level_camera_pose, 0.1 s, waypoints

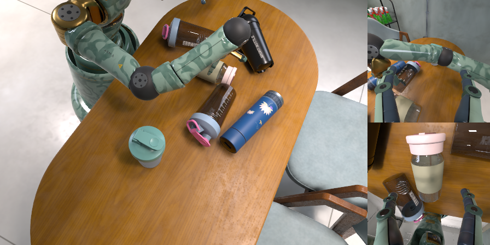R 126 667 509, -12 95 28, -42 21 -88, 83, tips 0 -50 96, 0 49 97. L 20 484 543, -8 37 -93, -100 1 9, 83, tips 0 50 96, 0 -49 97. Camera 794, 4 91 41, 100 -4 0
R532667377488595528458521412083t500500500i500500500 L505621386492537407400501509083t500500500i500500500

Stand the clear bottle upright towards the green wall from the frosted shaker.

R532674377489595528458521412083
